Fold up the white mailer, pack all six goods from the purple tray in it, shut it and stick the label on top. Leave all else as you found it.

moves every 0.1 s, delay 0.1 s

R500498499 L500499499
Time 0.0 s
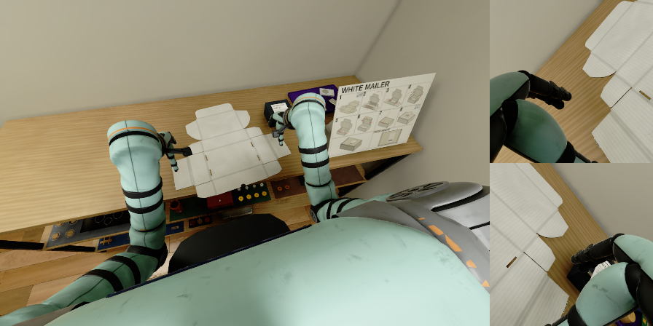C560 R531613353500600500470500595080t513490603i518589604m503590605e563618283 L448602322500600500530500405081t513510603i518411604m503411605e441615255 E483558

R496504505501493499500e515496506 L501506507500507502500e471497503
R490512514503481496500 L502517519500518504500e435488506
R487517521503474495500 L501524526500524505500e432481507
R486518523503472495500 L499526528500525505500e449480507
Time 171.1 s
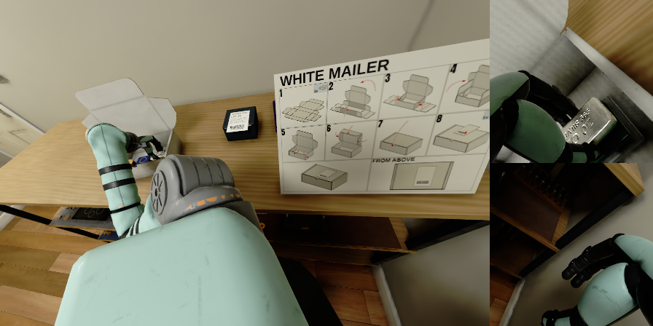C549 R579616207495600498539504592036t513514605i518564606m504564605e553584117 L396596360500600500512500401028t514482604i517442605m503442605e413595281 E569546

hold
L499498499t500479494i500514496m501507498
Lt500493499i500505499m500502500
Lt500501500i500499500m500499500
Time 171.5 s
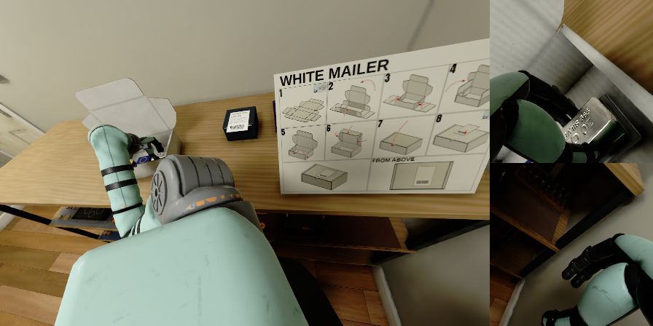C549 R579616207495600498539503592036t513514605i518564606m504564605e553584117 L396597360500600500512500401028t514482604i517442605m503442605e413596281 E569546

Lt500501500i500499500m500499500
Lt500501500i500498500m500498500
Lt500502500i500498500m500498500
Lt500505500i500495500m500495500
Lt500509500i500490500m500489500
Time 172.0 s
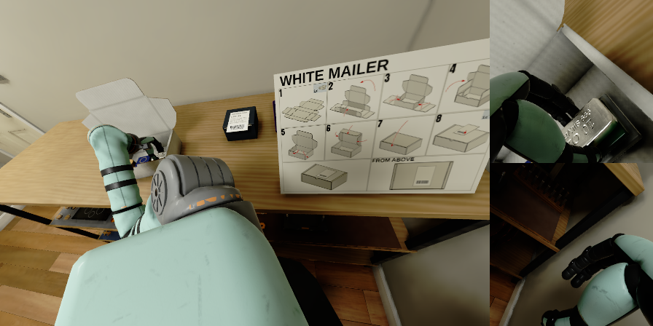C549 R579616207495600498539503592036t513514605i518564606m504564605e553584117 L396597360500600500512500401034t513485605i517439605m503439605e413596281 E569546

Lt500513500i500485500m500485500
Lt499513500i501486500m500486500
hold
hold
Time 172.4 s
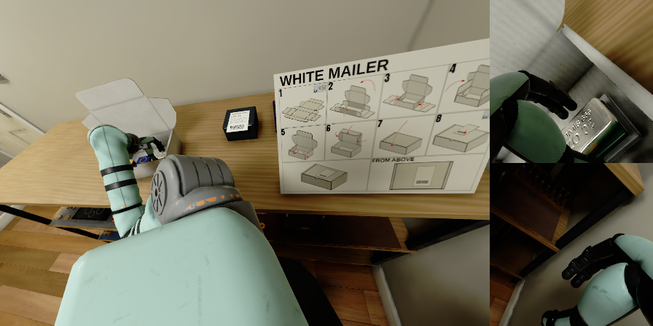C549 R579616207495600498539503592036t513514605i518564606m504564605e553584117 L396596360500600500512500401061t513497605i517424606m503424605e413596281 E569546

Lt500501500m501498500
L500498500i500499500
L500496500
L499490500
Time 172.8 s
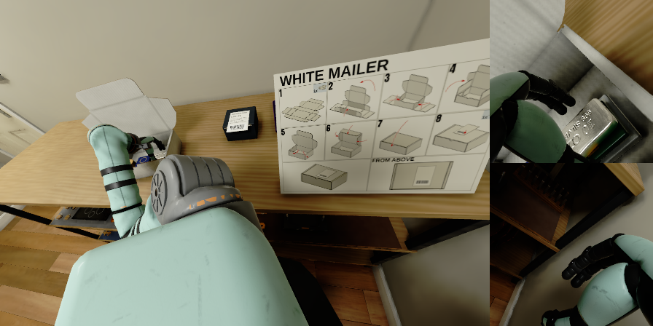C549 R579616207495600498539503592036t513514605i518564606m504564605e553584117 L396596360500600500512500401069t512502605i518420606m504420605e413596281 E569546

L499482500
L500465500e482475502
L504451500500502500500e476463503
L517455503500509500500e479464504
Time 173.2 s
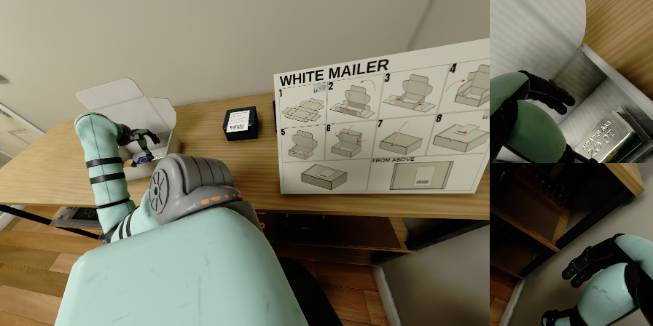C549 R579615207495600498539503592036t513514605i518564606m504564605e553584117 L396585360500600500511500401069t513502605i518420606m504420605e408589281 E569546

L532468507500516499500e486472509
L547482511500524499500e494487517
L557492513500529500500e499497523
L561495513500531500500e501497529
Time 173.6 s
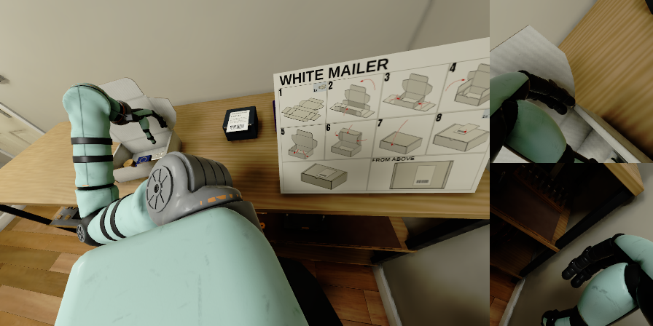C549 R579615207495600498539503592036t513514605i518564606m504564605e553584117 L413573364499600500483500402069t513502605i518420606m504420605e401576286 E569546

L562494512500531499500e502496532
L563492511500530498500e504494537
L562489510500529499500e506491541
L562486508500528499500e509488544
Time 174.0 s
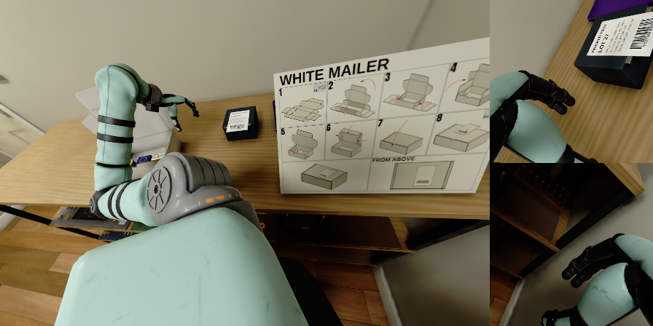C549 R578615207495600498539504592036t513514605i518564606m504564605e553584117 L440570369499600500441499419069t513502605i518420606m504420605e402573300 E569546

L562484508500527499500e513485547
L562484507501527499500e518486548
L562484507501527498500e524485549
L561484507500526498500e530485549
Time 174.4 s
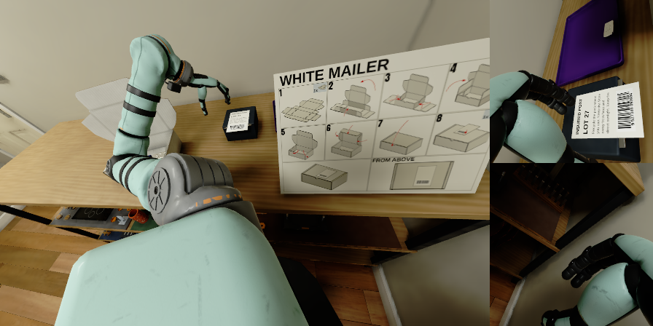C549 R578615207495600498539504592036t513514605i518564606m504564605e553584117 L468564373499600500413499450069t513502605i518420606m504420605e407566320 E569546

L561485507500525499500
L560491506501524499500
L559497505501521498500
L558505504501517498500
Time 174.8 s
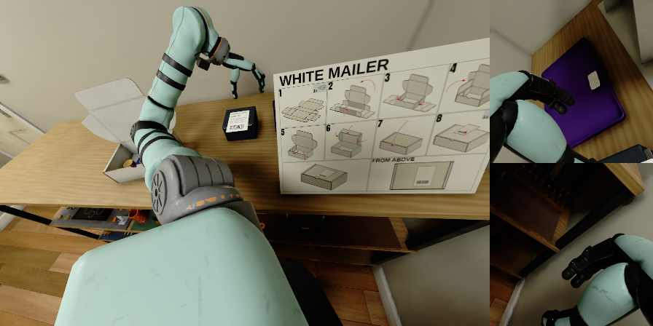C549 R578615207495600498539504592036t513514605i518564606m504564605e553584117 L495560376499600499401499486069t513502605i518420606m504420605e421558340 E569546

L557512504502514499500
L556520503502512499500e535498521
L554527502501509498500
L553530502501507498500
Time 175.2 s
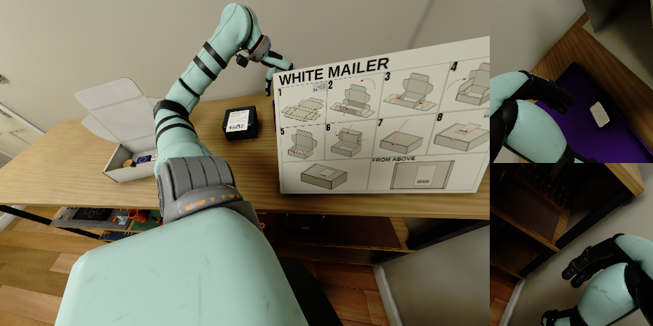C549 R578615207495600498539504592036t513514605i518564606m504564605e552584117 L519567377498600499400498506069t513502605i518420606m504420605e436553352 E569546

L550531502501507498500
L538534501501505498500e525503509
L525534501501503498500e518515505
L512521500e509513502
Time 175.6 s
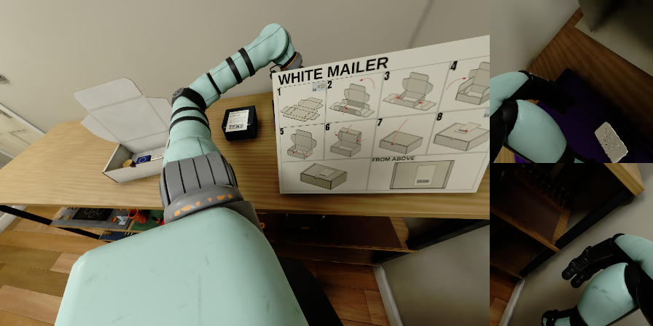C549 R578615207495600498539504592036t513514605i518564606m504564605e552584117 L538583378498600499401498515069t513502605i518420606m504420605e449552358 E569546

hold
hold
L500498499501500499500
hold
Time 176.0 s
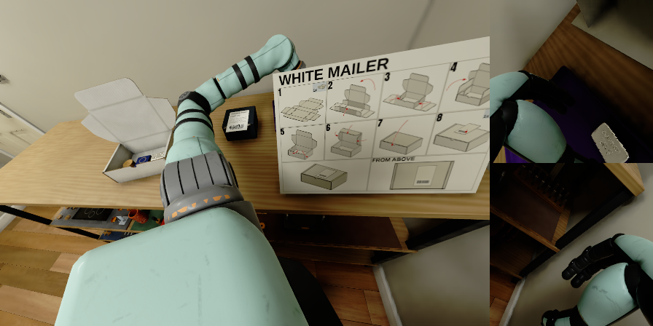C549 R578615207495600498539504592036t513514605i518564606m504564605e552584117 L541586379500600499401500516069t513502605i518420606m504420605e452555358 E569546

L500500499
L499510499
L498520499500501500500
L499522500501502499500
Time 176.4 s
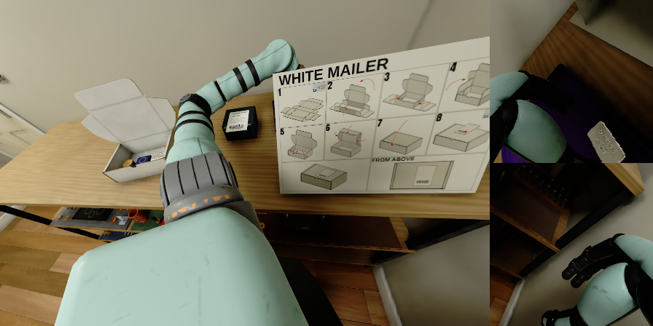C549 R578615207495600498539504592036t513514605i518564606m504564605e552584117 L541590379500600500401500516069t513502605i518420606m504420605e451557358 E569546

L499519500
L499516499500500500500
L499513498
L499506499
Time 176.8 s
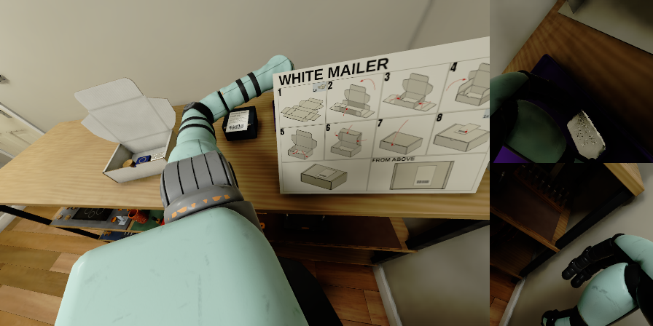C549 R578615207495600498539504592036t513514605i518564606m504564605e552584117 L541599379500600500402500517069t513502605i518420606m504420605e451563357 E569546

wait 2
Lt500499500i500502500m500503500
Lt500497500i500504500m500505500
Lt500497500
Lt500497500i500504500m500505500
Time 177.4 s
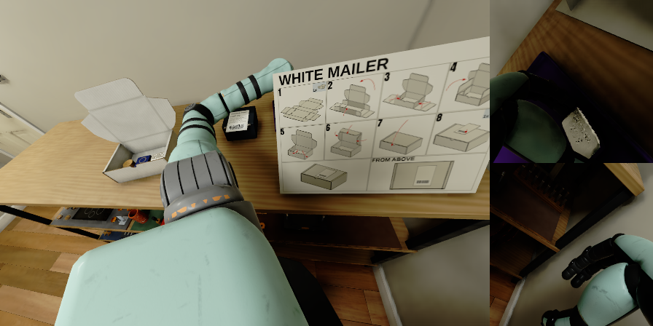C549 R578615207495600498539504592036t513514605i518564606m504564605e552584117 L540600379500600500401500517066t513500605i518422606m504422605e451564357 E569546

Lt500497500i500504500m500505500
Lt500497500i500504500m500505500
Lt500497500i500504500m500505500
Lt500497500i500504500m500505500
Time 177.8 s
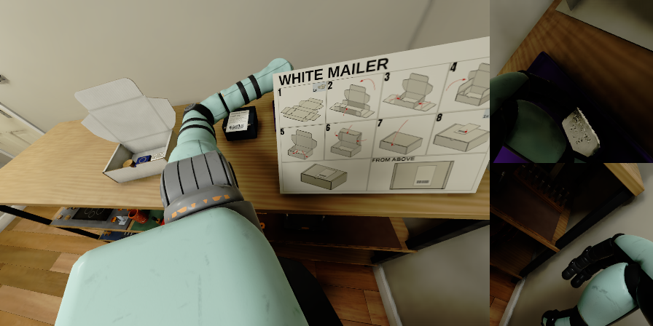C549 R578615207495600498539504592036t513514605i518564606m504564605e552584117 L540600379500600500401500517057t513497605i518427606m504428605e451564357 E569546

Lt500497500i500504500m500505500
Lt500497500i500504500m499500500
Lt500497500i500505500
Lt500501500i500505500
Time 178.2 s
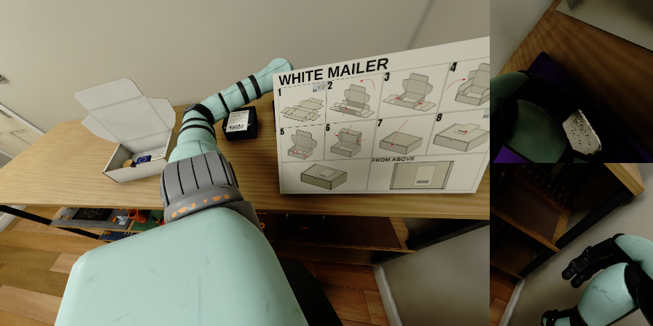C549 R578615207495600498539504592036t513514605i518564606m504564605e552584117 L540600379500600500401500517050t513494605i518432606m503432605e451564357 E569546

Lt500496500i500503500m500503500
Lt501485499i500508499m501506499
Lt502474496i499514497m501509498
Lt502472495i499517496m500508498
